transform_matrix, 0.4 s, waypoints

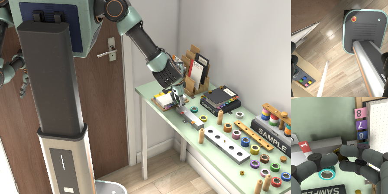R 300 -476 49, 9 -7 -99, 83 56 4, 1, tips 0 -11 129, 12 9 131, -12 7 129. L 139 242 139, -1 1 -100, -2 -100 -1, 126, tips 0 75 145, 12 -74 147, -12 -74 147. Base. Camera -1242 -590 1206, 80 15 -58, 17 -98 -2
right matrix: -0.557 0.825 0.093 0.300 0.823 0.564 -0.066 -0.476 -0.107 0.040 -0.994 0.049; gripper: 0.001; thumb: 0.000 -0.011 0.129; index: 0.012 0.009 0.131; middle: -0.012 0.007 0.129
left matrix: 1.000 -0.021 -0.006 0.139 -0.021 -1.000 0.010 0.242 -0.006 -0.010 -1.000 0.139; gripper: 0.126; thumb: 0.000 0.075 0.145; index: 0.012 -0.074 0.147; middle: -0.012 -0.074 0.147
base: 0.000 0.000 0.000

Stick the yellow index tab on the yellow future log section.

right matrix: -0.873 0.476 0.107 0.326 0.477 0.879 -0.019 -0.478 -0.104 0.035 -0.994 0.054; gripper: 0.000; thumb: 0.000 -0.009 0.128; index: 0.012 0.007 0.130; middle: -0.012 0.007 0.130
left matrix: 1.000 -0.021 -0.006 0.139 -0.021 -1.000 0.010 0.242 -0.007 -0.010 -1.000 0.139
